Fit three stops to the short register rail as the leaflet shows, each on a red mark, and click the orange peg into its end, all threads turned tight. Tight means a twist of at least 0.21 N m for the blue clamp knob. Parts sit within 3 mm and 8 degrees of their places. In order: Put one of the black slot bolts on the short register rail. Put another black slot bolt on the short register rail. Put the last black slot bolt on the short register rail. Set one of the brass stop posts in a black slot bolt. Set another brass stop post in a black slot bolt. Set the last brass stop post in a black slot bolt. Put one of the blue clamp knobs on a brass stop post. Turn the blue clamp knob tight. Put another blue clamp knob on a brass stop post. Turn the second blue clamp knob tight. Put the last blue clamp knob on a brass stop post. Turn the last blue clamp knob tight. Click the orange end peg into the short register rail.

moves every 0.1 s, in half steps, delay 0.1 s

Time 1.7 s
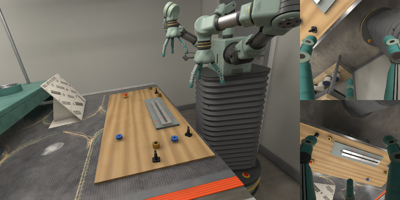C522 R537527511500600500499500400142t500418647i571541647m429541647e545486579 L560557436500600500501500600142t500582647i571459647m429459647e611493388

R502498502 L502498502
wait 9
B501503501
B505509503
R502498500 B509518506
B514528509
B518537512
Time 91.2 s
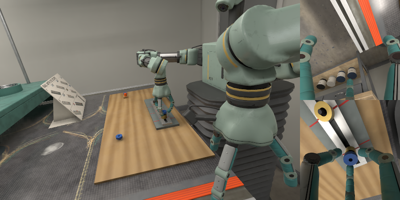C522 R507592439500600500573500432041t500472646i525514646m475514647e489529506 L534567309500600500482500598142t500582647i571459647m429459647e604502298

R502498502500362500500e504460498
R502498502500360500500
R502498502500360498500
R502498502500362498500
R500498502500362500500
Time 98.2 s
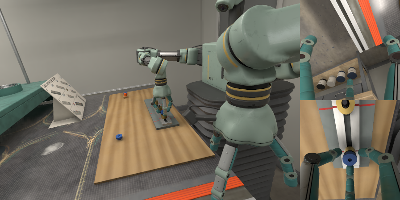C522 R508593439500600500595500468041t500471647i525515647m476514647e490525506 L534567309500600500482500598142t500582647i571459647m429459647e604502298

R502496502500362500500
R502496502500362500500
R500498502500360500500
R500498502500360498500
R500498502500362498500
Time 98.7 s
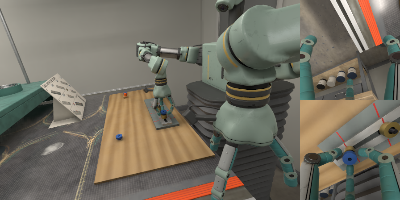C522 R508593439500600501575500566041t500471647i525515647m476514647e491517505 L534567309500600500482500598142t500582647i571459647m429459647e604502298

R502498502500362500500
R502496502498362500500
R502496502498360500500e507468493
R502498504500362500500
R502498504500362500500
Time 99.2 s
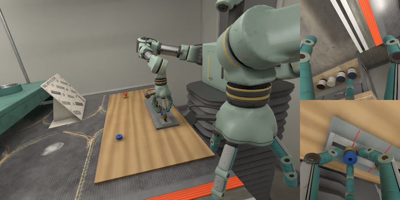C522 R508593439500600500481500598041t500471647i525515647m476514647e492511503 L534567309500600500482500598142t500582647i571459647m429459647e604502298

R502498504500362500500
R502498502500362498500
R500498502500360500500
R500498502500360500500
R502496502500360500500
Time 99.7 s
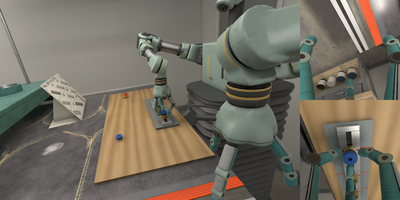C522 R508593439500600500406500533041t500471647i525515647m476514647e493505502 L534567309500600500482500598142t500582647i571459647m429459647e604502298

R502496502500362500500t500505500i496497500m504497500
R502498502500362500500t500511500i491494500m505497500
R502498502500370500500t500506500i495497500m505497500
R500498502500408500500t500506500i495497500m505497500
R500498502500452500500t500502499i498499499m503499499
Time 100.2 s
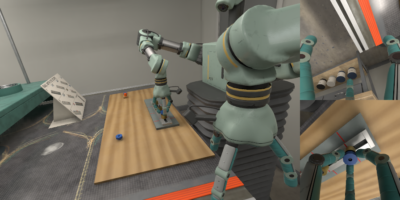C522 R508593439500600500429500430029t500479647i519511647m479512647e495501500 L534567309500600500482500598142t500582647i571459647m429459647e604502298

Rt500511495i487491493m513493493
R502498504t500519490i477485486m522488487
Rt500522488i475483483m525486484
Ri475483483
R502496502500508500500t500522488i475482482m525485483
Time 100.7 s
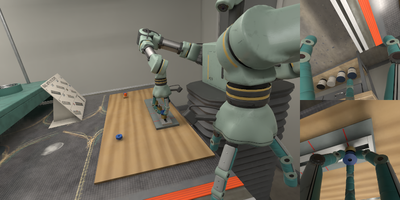C522 R508593439500600500438500421024t500480646i517511646m482511646e495501500 L534567309500600500482500598142t500582647i571459647m429459647e604502298

R502496502500544500500t500523488i474481482m526484483
R502496502500586500500i474481481e498506500
R502496502500618500500
R502496502500630500500m525483483
R502496502500632500500
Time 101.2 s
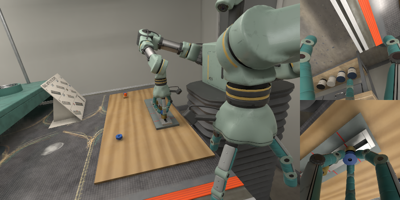C522 R508593439500600500412500452024t500481646i517510646m483511646e495502500 L534567309500600500482500598142t500582647i571459647m429459647e604502298

R502496502500634502500
R502496502500634502500
R502496502500634502500
R502496502498634500500m524482484
R502496502498634500500
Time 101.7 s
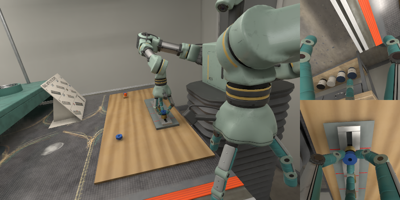C522 R508593439500600501412500548024t500480646i517510646m483511646e493506501 L534567309500600500482500598142t500582647i571459647m429459647e604502298

R502496502500634500500
R502496502500632500500e496518500
R502496502500632500500
R502496502500634502500i475481482m523482484
R502496502500634500500
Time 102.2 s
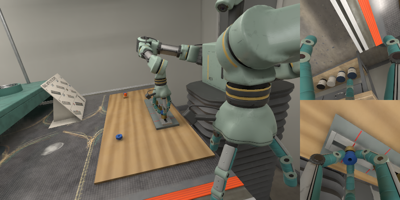C522 R508593439500600500493500600024t500480646i517510646m483511646e492511503 L534567309500600500482500598142t500582647i571459647m429459647e604502298

R502496502500634500500
R502496502500634500500
R502496502500634500500t500522488i475482482m522482484
R502496502500634500500
R502496502500632500500
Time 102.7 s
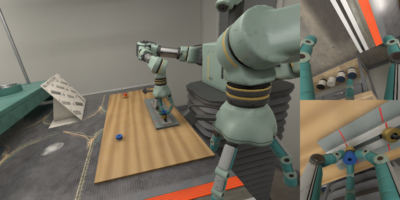C522 R508593439500600500581500559024t500480646i517510646m483511646e491517505 L534567309500600500482500598142t500582647i571459647m429459647e604502298

R502496502500632500500
R502496502500630500500
R502496502500612500500
R502496502500592500500
R502496502500576500500e498514500
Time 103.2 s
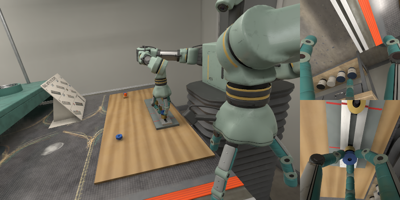C522 R508593439500600500595500468024t500480646i518509646m483511646e490525506 L534567309500600500482500598142t500582647i571459647m429459647e604502298

R502496504500572500500t500524487m521481484
R502496504500570500500
R502496504500570500500i473483481m520480484
R502496504500570500500
R502496504500568500500
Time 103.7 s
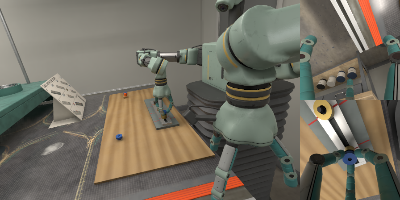C522 R508593438500600500564500423024t500480646i519508646m484512646e489528506 L534567309500600500482500598142t500582647i571459647m429459647e604502298

R502496504500554500500t501524487i472485482m519478485
R504496504500540500500
R504496504500530500500t501524487i470487482m517477485
R504496504500526498500
R504496504500524498500t501524487i470488482m516476485
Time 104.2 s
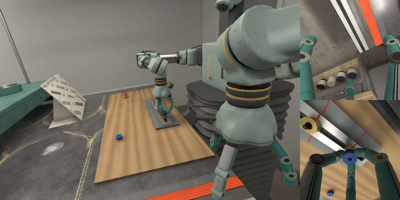C522 R507593438499600500529500404024t500480646i520506646m485512646e489532506 L534567309500600500482500598142t500582647i571459647m429459647e604502298

R504496504500522500500
R504496504500516500500t501524487i470489481m516475485
Rt501523488i469489482m518483487
Rt501523488m519488488
Rt501522488m520489488
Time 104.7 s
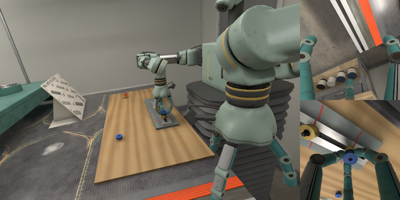C522 R507593439500600500518500402024t500480646i520507647m482503645e489533506 L534567309500600500482500598142t500582647i571459647m429459647e604502298

Rt501522488i470489482
R502498502t501522488m520490488
Rt501522489
Rt501522489m521491489
Rt501521489i470487482
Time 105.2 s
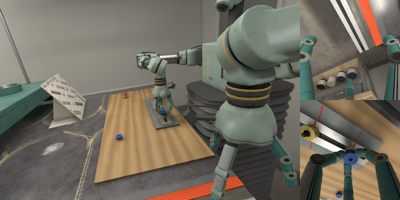C522 R507593439500600500517500401023t500481646i520508647m482504645e489533507 L534567309500600500482500598142t500582647i571459647m429459647e604502298

Rt501518490i474489485m518493490
R504496500500498500500t501508496i488495495m508496496
R506496499500496500500t500499500i501500500m499500500
Rt500498500i501501500m498501500
R506496501t500497500i502502500m498501500
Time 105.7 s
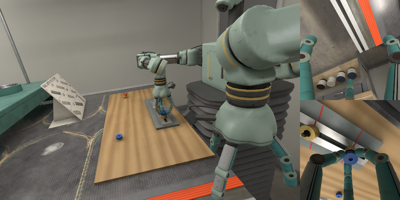C522 R507593439500600500518500402025t500480646i521508647m481504645e489533506 L534567309500600500482500598142t500582647i571459647m429459647e604502298

Rt500497500i503502500m498502500
Rt500494500i504504500m496506501
Rt500494500m495508501
Rt500496500i501503500m497507501
Rt500499500m499504500
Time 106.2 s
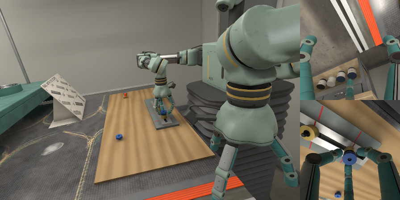C522 R508592439500600500519500402038t500473647i525512647m476510646e489533506 L534567309500600500482500598142t500582647i571459647m429459647e604502298

R500488502i500501500
R500474502500498500500t500498500i502502500m499502500
R492456497500482500500
R481446490500464500500
R451454475500440500500
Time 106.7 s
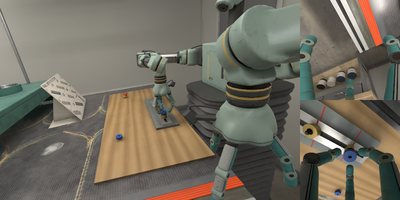C522 R507589439500600500521500402043t500470647i526515647m474514646e489530506 L534567309500600500482500598142t500582647i571459647m429459647e604502298

R421472461500424500500
R400494451500414500500
R391506448498410500500
R391512448498408502500
R393516448498408502500
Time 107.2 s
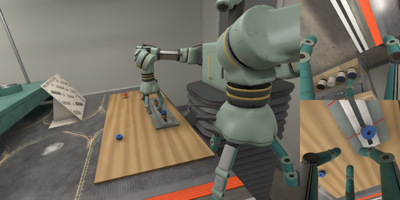C522 R491584430501600501569500427045t500469647i527515647m474515646e489522500 L534567309500600500482500598142t500582647i571459647m429459647e604502298

R393520448498408502500
R393522448498408502500
R393528448498408502500
R398532449498406502500
R411536458500406502500
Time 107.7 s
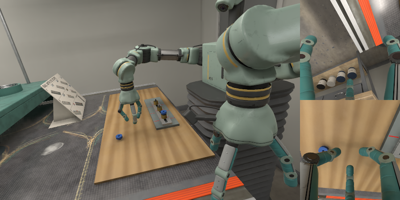C522 R467589418501600500599499488045t500469647i527515647m474515646e489521485 L534567309500600500482500598142t500582647i571459647m429459647e604502298

R430536466500408502500
R453534477498420502500
R474528487498434502500
R490518497498456502500
hold
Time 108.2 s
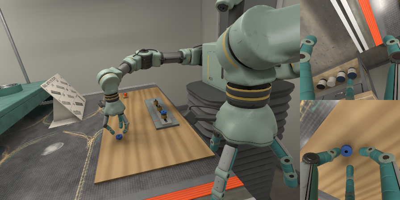C522 R452597410500600500585500552045t500469647i527515647m474515646e490527469 L534567309500600500482500598142t500582647i571459647m429459647e604502298

hold
hold
hold
hold
hold
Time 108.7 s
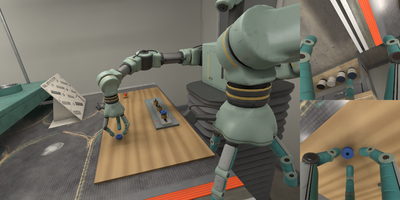C522 R451598410500600500582500557045t500469647i527515647m474515646e490528469 L534567309500600500482500598142t500582647i571459647m429459647e604502298

hold
R504496504
hold
hold
hold
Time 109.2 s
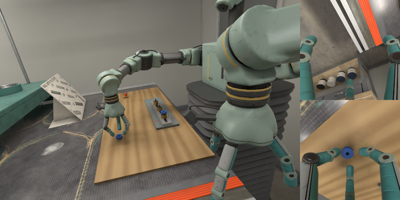C522 R452598410500600500582500557045t500469647i527515647m474515646e490528469 L534567309500600500482500598142t500582647i571459647m429459647e604502298

R500502498
R497506492
R499514492
R502518496
R502522502
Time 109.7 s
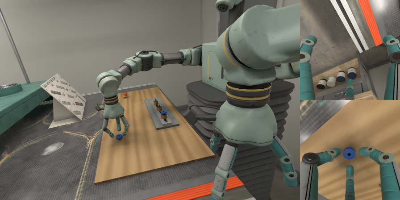C522 R451599409500600500582500557045t500469647i527515647m474515646e490529467 L534567309500600500482500598142t500582647i571459647m429459647e604502298

R502520504500500500500t500504500i495497499m503498500
R502516504t500505500m504498500
R502510502t500505500i495497500m504498500
Rt500505500i496498500m504498500
Rt500505500i496498500m504498500
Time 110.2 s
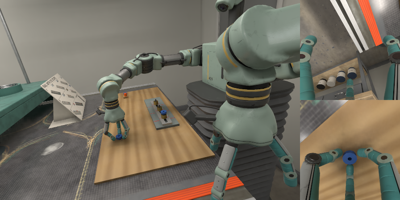C522 R451603409500600500582500557036t500474647i522513646m477513647e490532467 L534567309500600500482500598142t500582647i571459647m429459647e604502298

Rt500505500i495498500m504498500
Rt500505500i496498500m504498500
R502498504t500501500i499500500m501500500
Rt500505498i493496497m507496497
Rt500510495i486492493m514492493
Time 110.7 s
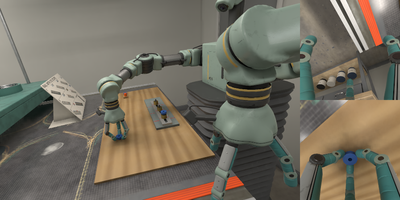C522 R451604409500600500582500557028t500479647i519511647m480512647e490532467 L534567309500600500482500598142t500582647i571459647m429459647e604502298

Rt500514493i482489490m518489490
hold
Rm516490491
R504490504500488500500
R507482505500468500500i484489491
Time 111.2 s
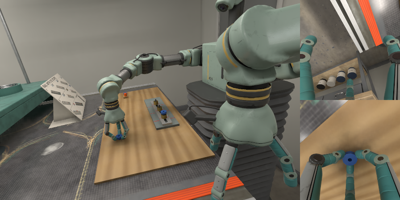C522 R451604409500600500582500557025t500480646i517511646m482511646e490532467 L534567309500600500482500598142t500582647i571459647m429459647e604502298

R516472514500440500500
R527466529500418500500
R541460546500406500500
R557460562500400500500
R566462571500398498500
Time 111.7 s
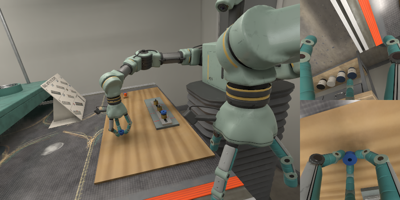C522 R455599413500600500550500587025t500480646i517510646m482511646e489526473 L534567309500600500482500598142t500582647i571459647m429459647e604502298

R571466577500398498500
R573470576500398498500
R573472576500398498500
R573474576500398498500
R573474576500398498500
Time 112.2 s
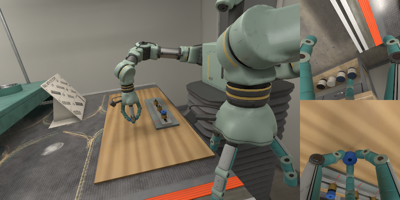C522 R469592428500600500475500597025t500480646i517510646m482511646e490516494 L534567309500600500482500598142t500582647i571459647m429459647e604502298

R575474576500398500500
R575474576500398500500
R575476576502398500500
R573478576502398498500
R573482576502398498500
